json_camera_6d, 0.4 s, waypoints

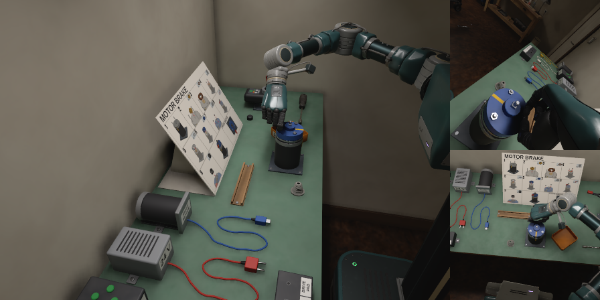R 172 -69 996, 4 84 54, -17 53 -83, 0, tips 16 35 106, 19 56 108, 6 44 64, -10 43 57, -22 42 52. Base. Camera 682, -4 -80 -59
{"arm": {"position": [0.172, -0.069, 0.996], "rotation": [0.985, 0.060, -0.161, -0.168, 0.533, -0.829], "gripper": 0.000, "thumb": [0.016, 0.035, 0.106], "index": [0.019, 0.056, 0.108], "middle": [0.006, 0.044, 0.064], "ring": [-0.010, 0.043, 0.057], "little": [-0.022, 0.042, 0.052]}, "base": [0.000, 0.000, 0.000]}

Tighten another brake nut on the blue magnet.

{"arm": {"position": [0.172, -0.068, 0.998], "rotation": [0.918, 0.197, -0.345, -0.397, 0.500, -0.770], "gripper": 0.000, "thumb": [0.020, 0.053, 0.096], "index": [0.022, 0.039, 0.097], "middle": [0.006, 0.044, 0.064], "ring": [-0.010, 0.043, 0.056], "little": [-0.022, 0.042, 0.051]}, "base": [0.000, 0.000, 0.000]}
